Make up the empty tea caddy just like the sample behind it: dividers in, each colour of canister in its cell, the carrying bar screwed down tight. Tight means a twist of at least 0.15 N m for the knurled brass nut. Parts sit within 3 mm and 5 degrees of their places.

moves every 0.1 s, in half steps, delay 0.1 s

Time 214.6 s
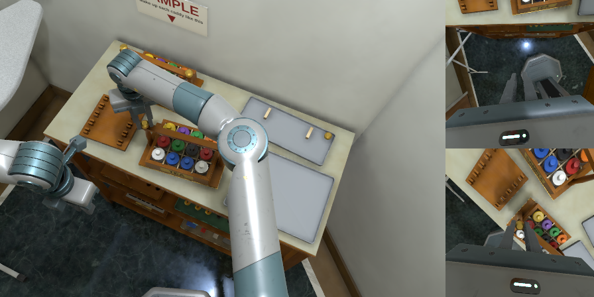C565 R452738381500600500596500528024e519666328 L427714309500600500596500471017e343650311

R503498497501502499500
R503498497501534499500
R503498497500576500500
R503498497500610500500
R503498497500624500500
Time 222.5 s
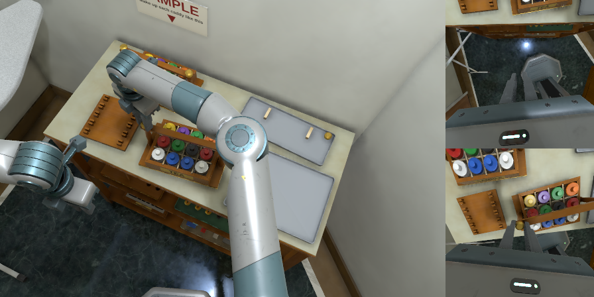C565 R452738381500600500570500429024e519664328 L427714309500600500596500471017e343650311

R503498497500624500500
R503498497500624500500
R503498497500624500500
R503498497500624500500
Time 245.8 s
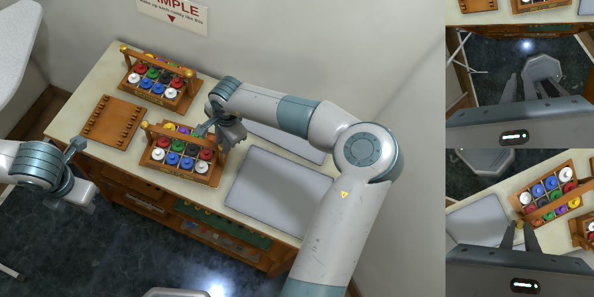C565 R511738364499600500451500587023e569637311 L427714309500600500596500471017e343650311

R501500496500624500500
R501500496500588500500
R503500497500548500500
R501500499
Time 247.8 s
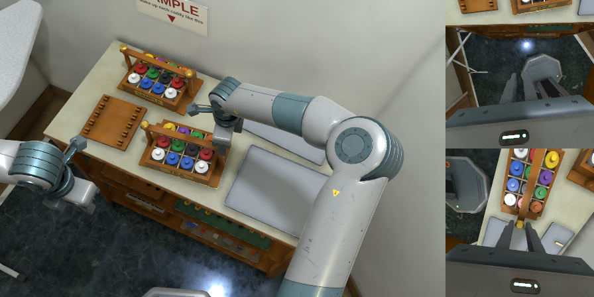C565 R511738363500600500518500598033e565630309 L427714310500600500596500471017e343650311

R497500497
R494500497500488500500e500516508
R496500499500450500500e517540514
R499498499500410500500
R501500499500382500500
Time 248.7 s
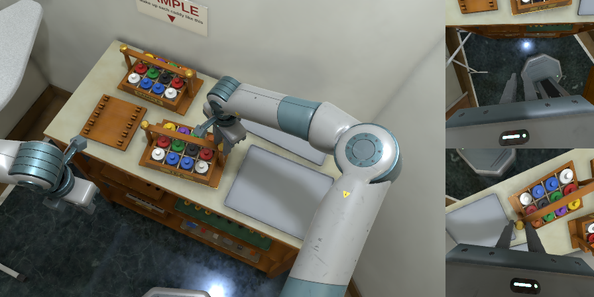C565 R510738363500600500434500575033e570640311 L427714310500600500596500471017e343650311

R500500497500368500500
R501500499500368500500e511530505
R501500499500368500500
R501498499500368500500
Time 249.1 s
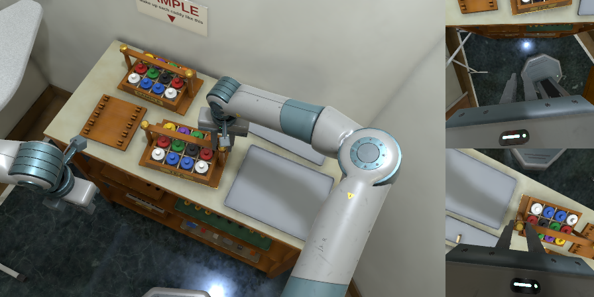C565 R510738363500600500400500506033e573645312 L427714310500600500596500471017e343650311

R500498497500368500500
R500498497500368500500e510528504
R500498497500368500500
R500498497500368500500
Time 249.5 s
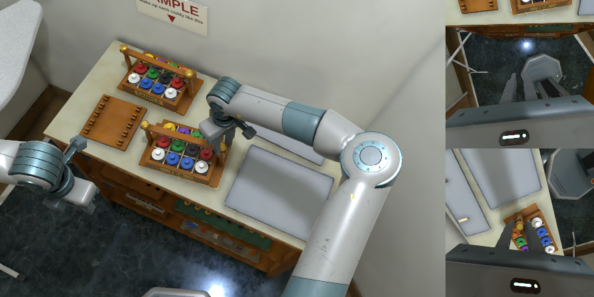C565 R510738363500600500425500433033e575650313 L427714310500600500596500471017e343650311

R501498499500368500500e504522504
R501500499500368500500
R501498499500368500500
R500498497500368500500
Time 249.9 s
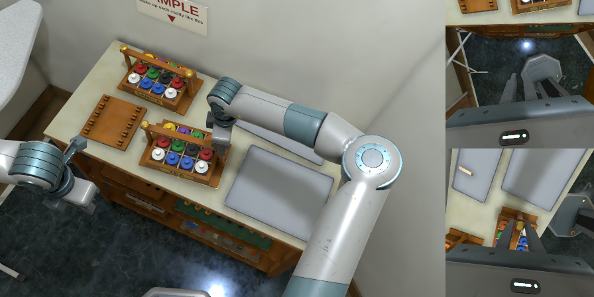C565 R510738363500600500494500400033e577653313 L427714309500600500596500471017e343650311

R500498497500368500500e502520504
R500500497500368500500
R501498499500368500500
R501498499500368500500e502520504
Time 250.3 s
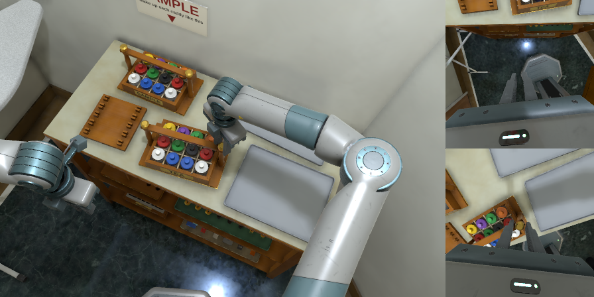C565 R510738363500600500566500425033e578657313 L427714309500600500596500471017e343650311

R501498499500368500500
R500498497500368500500
R500500497500368500500e500514503
R500500497501368499500
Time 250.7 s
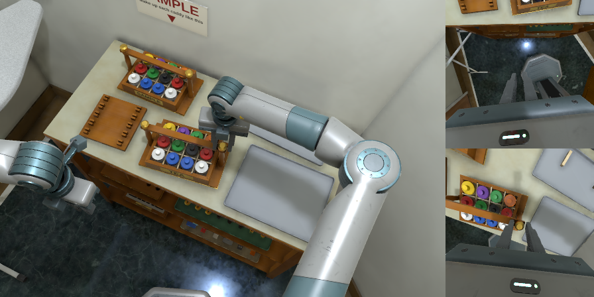C565 R510738363499600500600501494033e579660313 L427714309500600500596500471017e343650311

R501498499501378499500
R500498497501414499500
R500498497500456500500
R500498497
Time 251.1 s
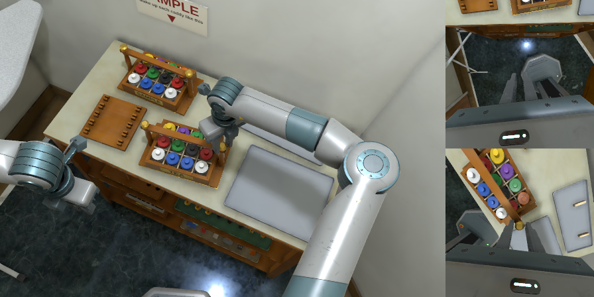C565 R510738363500600500584500555033e579662314 L427714309500600500596500471017e343650311

hold
hold
R500498497500500500467
hold
hold
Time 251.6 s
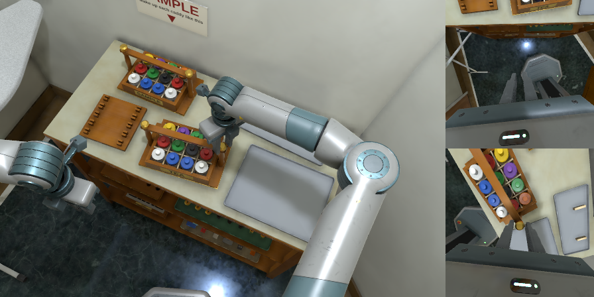C565 R510738363500600500582500557026e579662314 L427714309500600500596500471017e343650311

R501498499
hold
R501498499500528500500
R501498499500572500500
R501498499500610500500e493488502
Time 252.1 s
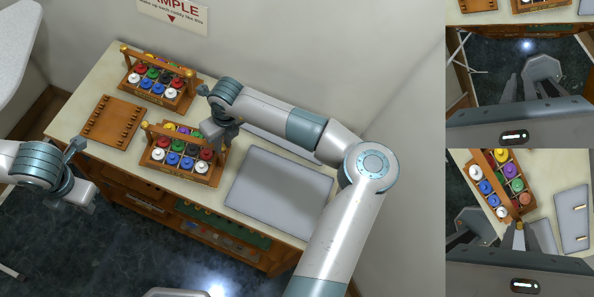C565 R510738363500600500584500555023e579662314 L427714309500600500596500471017e343650311

R501498499500628500500
R501498499500634500500
R501498499500636500500e494486500
R501498499500636500500
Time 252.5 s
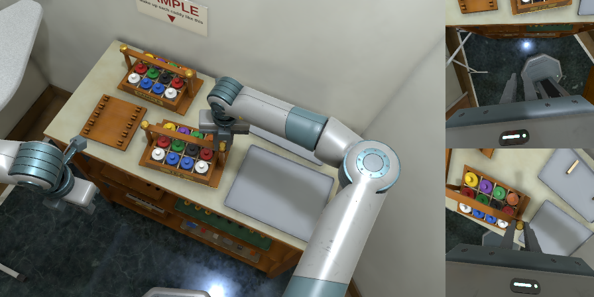C565 R510738363500600500599500489023e579660313 L427714309500600500596500471017e343650311

R501498499500636500500
R501498499500636500500e492482500
R501498499500636500500
R501498499500636500500
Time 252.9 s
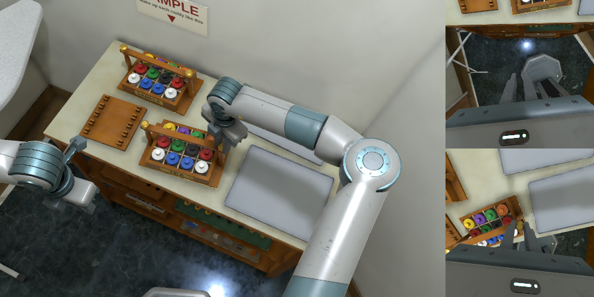C565 R510738363500600500561500420023e578657313 L427714309500600500596500471017e343650311

R501498499500636500500
R501498499500638500500e489478500
R501498499500638500500
R501498499500636500500
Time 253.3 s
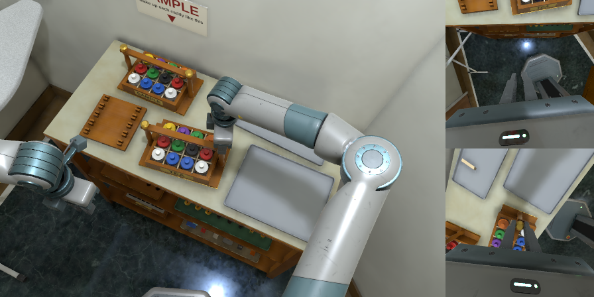C565 R510738363500600500484500401023e577654313 L427714309500600500596500471017e343650311

R501498499500636500500
R501498499500636500500e487476499
R501498499500636500500
R501498499500636500500
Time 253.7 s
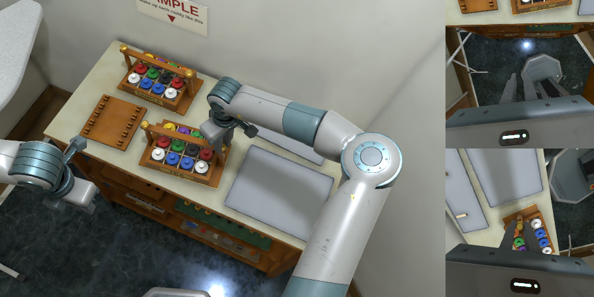C565 R510738363500600500418500443023e576650312 L427714309500600500596500471017e343650311

R501498499500636500500
R501498499500636500500
R501498499500636500500e482474499
R501498499500636500500
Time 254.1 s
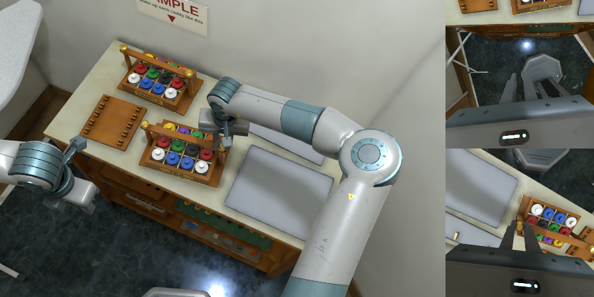C565 R510738363500600500402500520023e574645312 L427714309500600500596500471017e343650311

R501498499500636500500
R501498499500636500500
R501498499500636500500e474466498
R501498499500636500500
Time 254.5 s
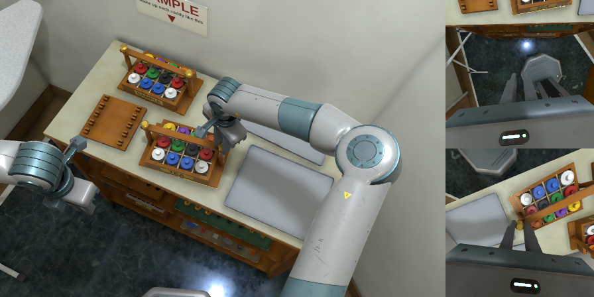C565 R510738363500600500447500585023e571640311 L427714309500600500596500471017e343650311

R501498499500636500500
R501498499500610500500
R501498499500566500500
hold
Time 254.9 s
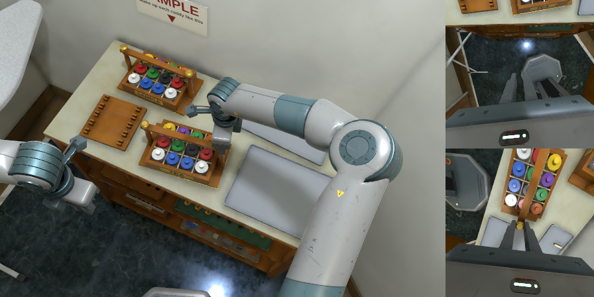C565 R510738363500600500522500598023e567634310 L427714309500600500596500471017e343650311

hold
hold
hold
R501498499500500500510
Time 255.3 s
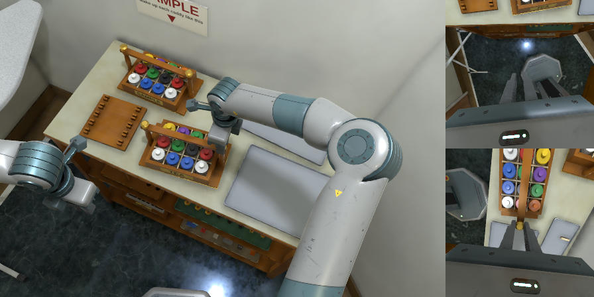C565 R510738363500600500533500594023e566633310 L427714309500600500596500471017e343650311

hold
hold
hold
R500498497500490500500
R500498497500452500500
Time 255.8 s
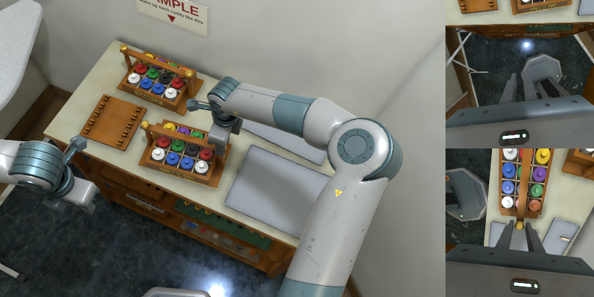C565 R510738363500600500533500594033e566633310 L427714310500600500596500471017e343650311

R500498497500410500500
R500500497500382500500
R503500497500372500500
R501498499500370500500e517536508
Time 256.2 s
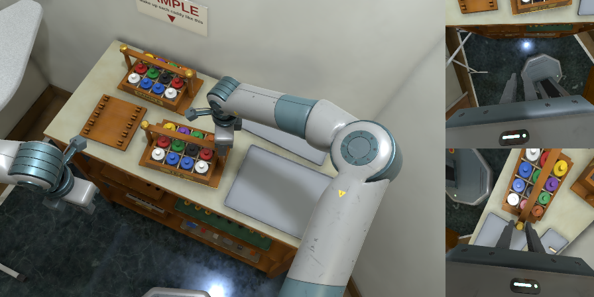C565 R510738363500600500492500600033e569637311 L427714309500600500596500471017e343650311

R501498499500368500500
R500498497501368501500
R500500497501368501500e514530505
R500498497501368501500
